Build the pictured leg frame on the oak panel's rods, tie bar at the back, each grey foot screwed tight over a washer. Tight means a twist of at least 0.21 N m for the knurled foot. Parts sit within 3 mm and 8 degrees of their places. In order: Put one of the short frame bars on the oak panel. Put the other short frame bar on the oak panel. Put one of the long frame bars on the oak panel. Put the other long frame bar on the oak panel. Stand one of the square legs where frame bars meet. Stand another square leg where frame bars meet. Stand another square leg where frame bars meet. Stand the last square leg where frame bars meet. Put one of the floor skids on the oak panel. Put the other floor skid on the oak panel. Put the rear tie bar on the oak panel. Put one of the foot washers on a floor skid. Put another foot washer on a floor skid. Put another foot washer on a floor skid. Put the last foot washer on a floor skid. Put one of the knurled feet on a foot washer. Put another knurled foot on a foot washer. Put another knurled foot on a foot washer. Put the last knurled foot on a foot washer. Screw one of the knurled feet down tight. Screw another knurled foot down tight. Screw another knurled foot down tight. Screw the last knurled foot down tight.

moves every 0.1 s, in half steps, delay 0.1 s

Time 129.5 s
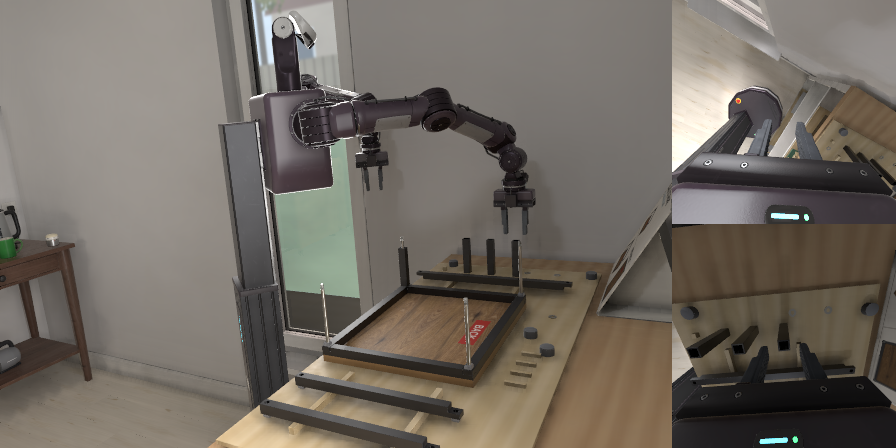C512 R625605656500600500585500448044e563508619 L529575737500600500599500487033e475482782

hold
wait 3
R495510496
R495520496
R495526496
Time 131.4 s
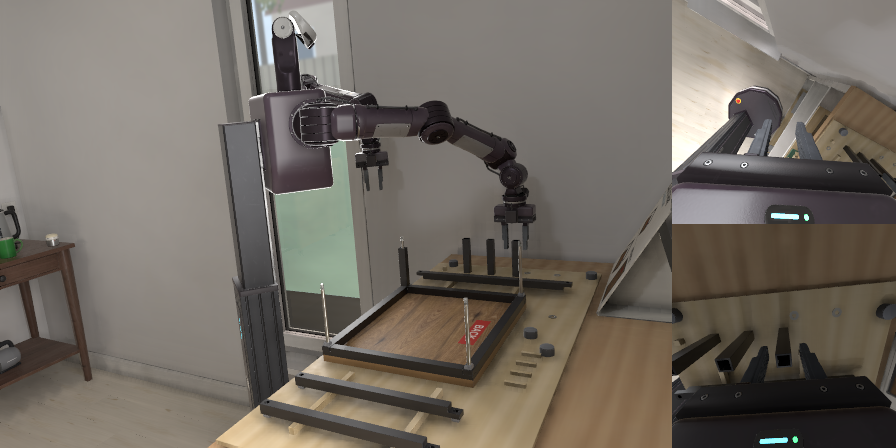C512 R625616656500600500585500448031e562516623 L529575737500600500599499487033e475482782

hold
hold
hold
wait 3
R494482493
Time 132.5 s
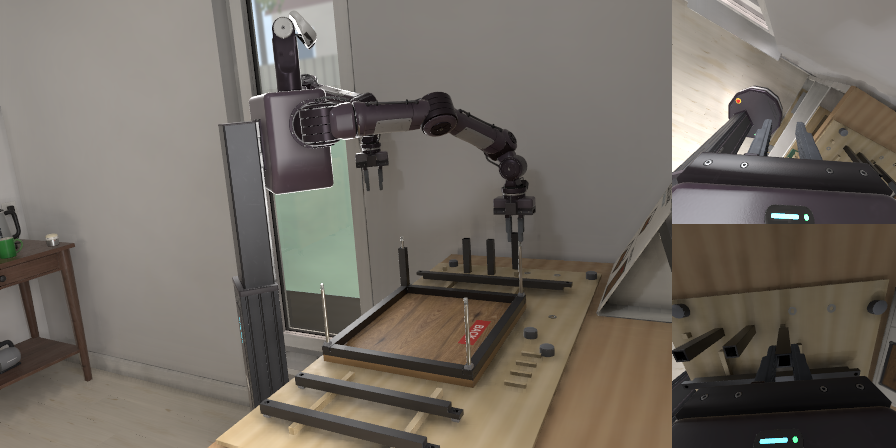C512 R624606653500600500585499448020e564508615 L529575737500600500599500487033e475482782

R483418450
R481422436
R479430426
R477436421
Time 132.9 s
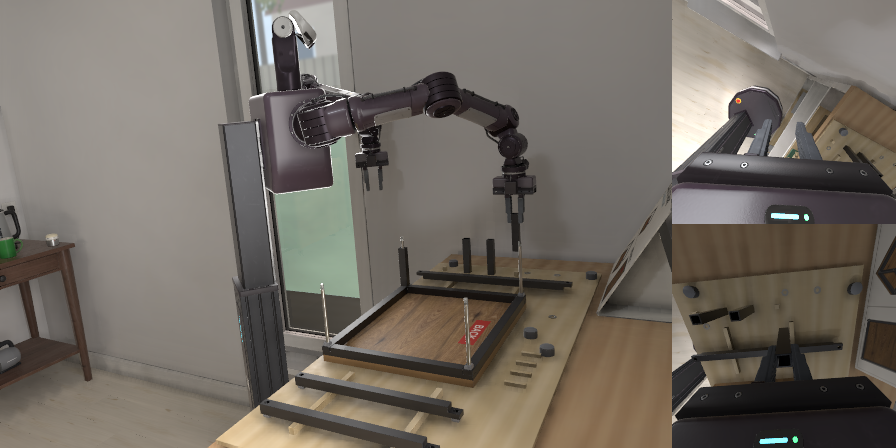C512 R621590640500600500585499448020e563496598 L529575737500600500599500487033e475482782

R474442418
R474446413
R475448411
R474450413
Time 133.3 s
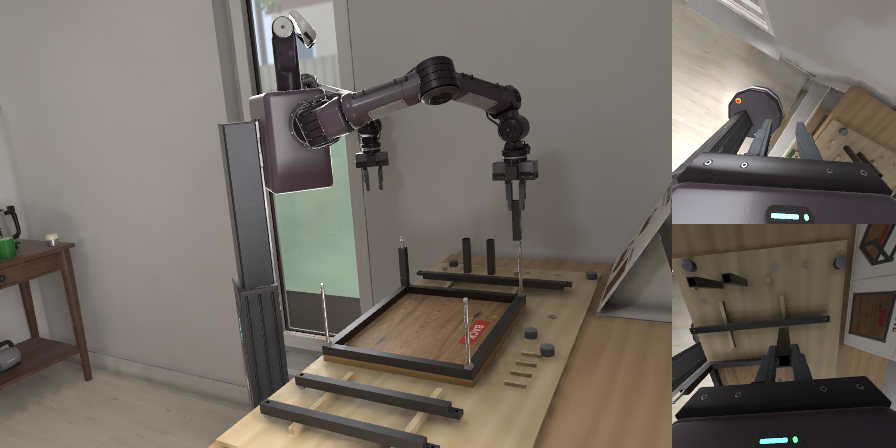C512 R616577622500600500585500448020e556489579 L529575737500600500599500487033e475482782

R474452413499500502500
R474456413
R475462416
R477474426
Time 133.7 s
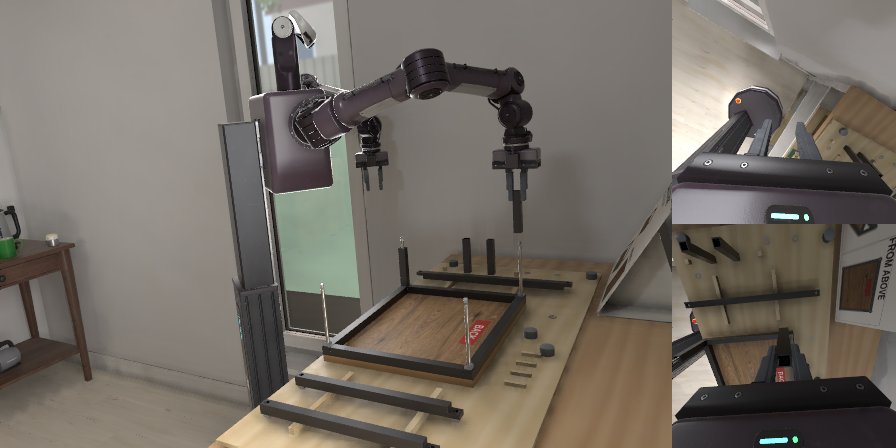C512 R610568603500600500585500448020e548487565 L529575737500600500599500487033e475482782

R481488436e476496471
R484502453
R490510469
R492516483
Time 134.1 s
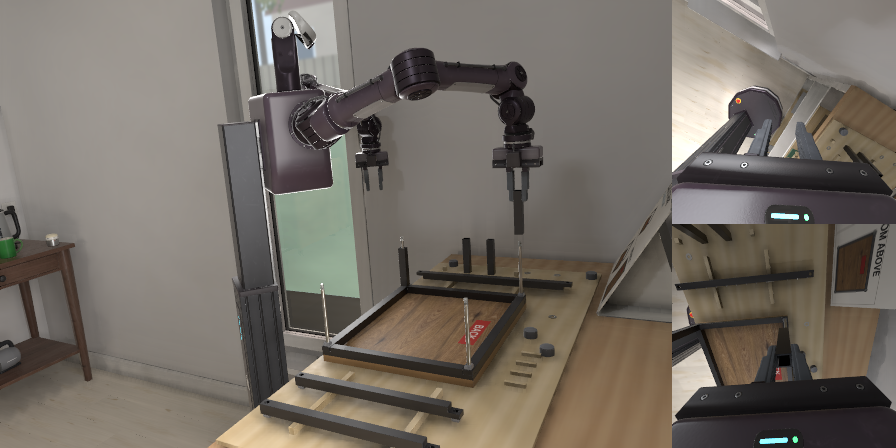C512 R607568591499600500586500448020e543487559 L529575737500600500599500487033e475482782

R495516491
hold
R496500500
hold
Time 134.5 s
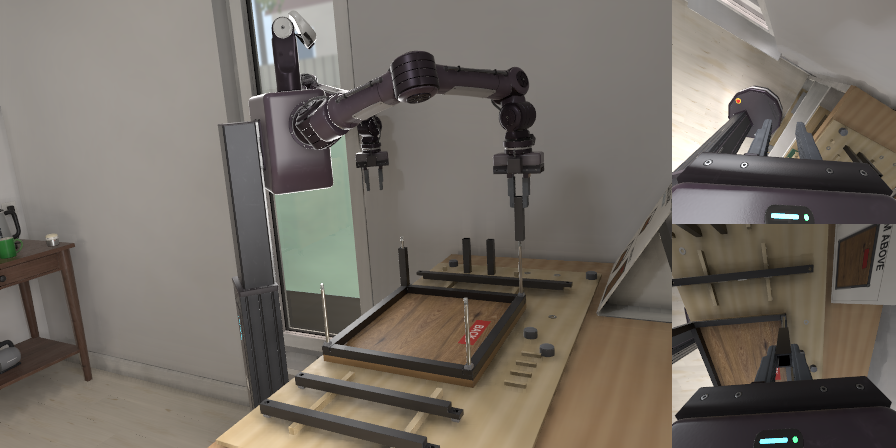C512 R607571590499600500585500448020e542489558 L529575737500600500599500487033e475482782

hold
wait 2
R498498504500498500500
hold
hold
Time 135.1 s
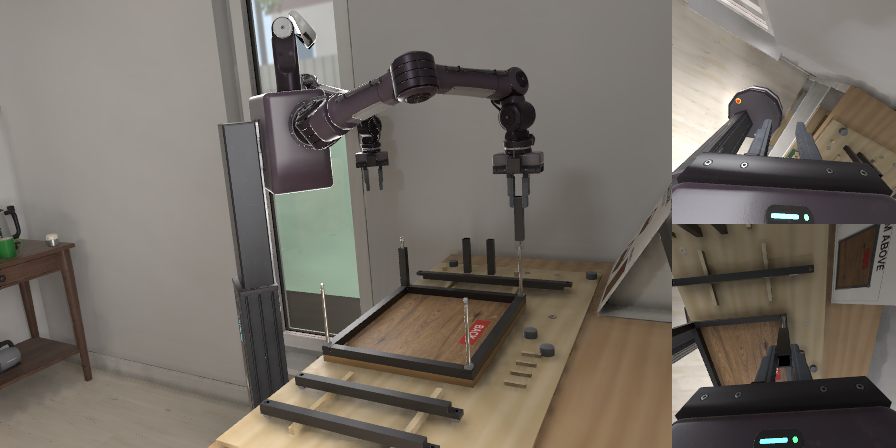C512 R607571591499600500586500449020e542488558 L529575737500600500599500487033e475482782

hold
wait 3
R497510501
R497524503
R496540500
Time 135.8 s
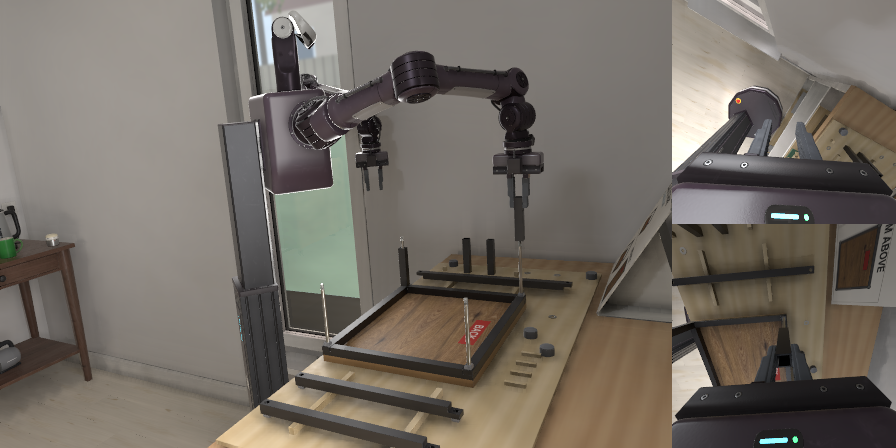C512 R607573591499600500586500449020e543489558 L529575737500600500599500487033e475482782

R496552500
R497568501
R497578501
R497578501
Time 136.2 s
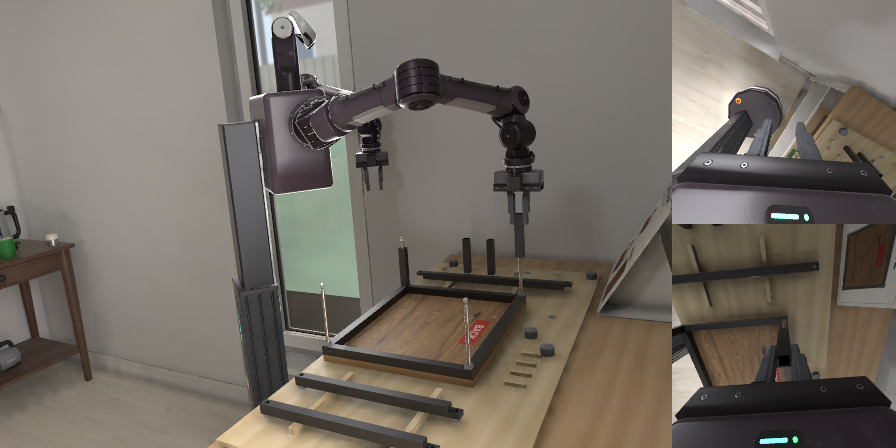C512 R607586591499600500586501449020e545495559 L529575737500600500599500487033e475482782

R497572501e516536509
R496562500e513540506
R496550500e509534504
R498534499e508524506
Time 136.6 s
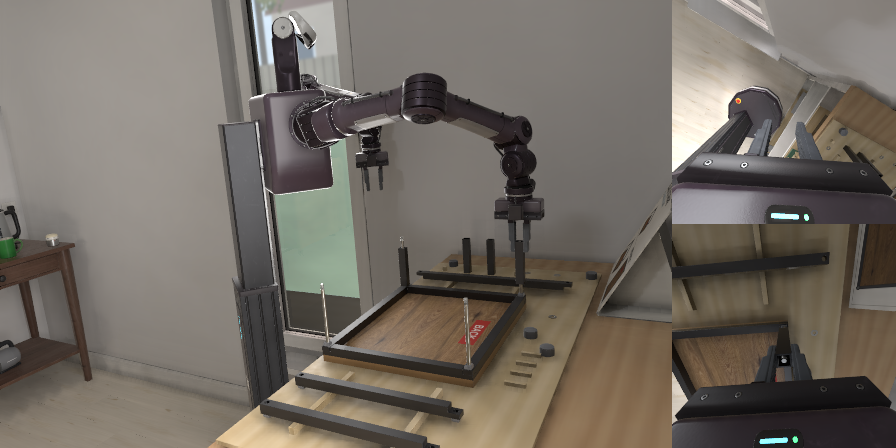C512 R607602591499600500586501449020e547503559 L529575737500600500599500487033e475482782

R497522501
R499512502
R499508502
hold
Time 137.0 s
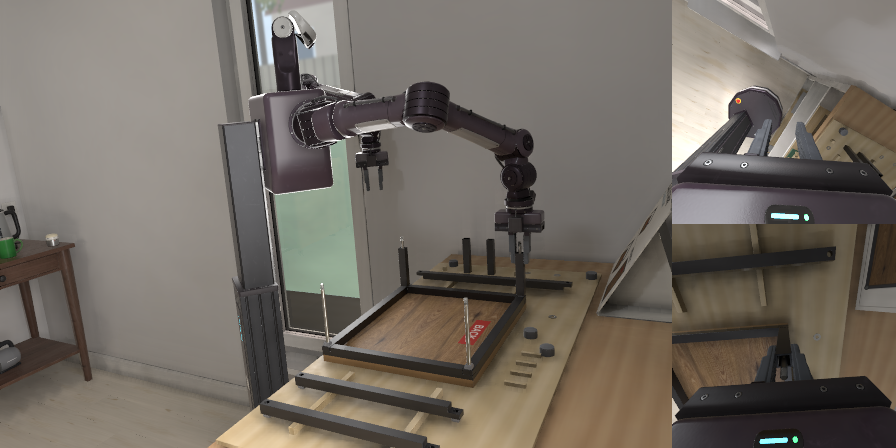C512 R607607591499600500586500449020e548505560 L529575737500600500599500487033e475482782

hold
hold
R497500501500500500514
hold
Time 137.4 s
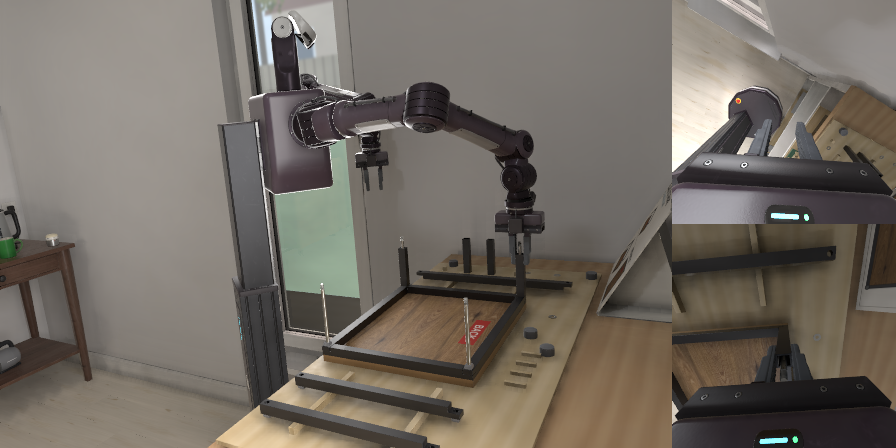C512 R607607591499600499586500449020e548505560 L529575737500600500599500487033e475482782

hold
hold
hold
hold
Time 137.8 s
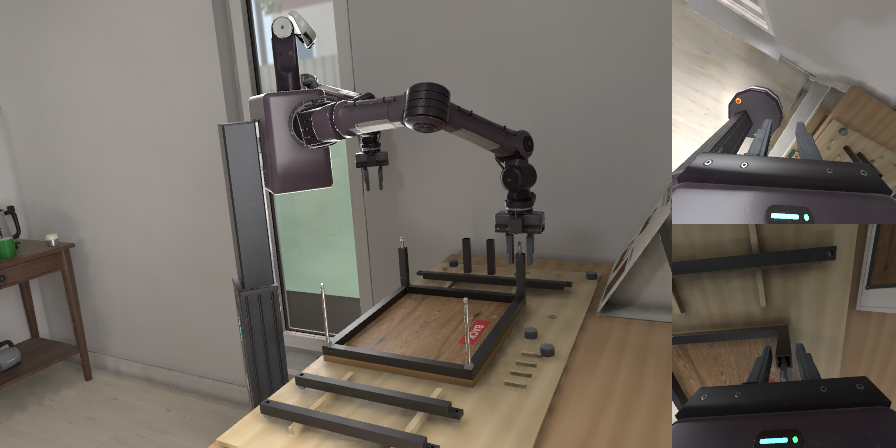C512 R607607591499600499586500449034e548505561 L529575737500600500599500487033e475482782

R496488500
R497474501
R497456501
R497440501
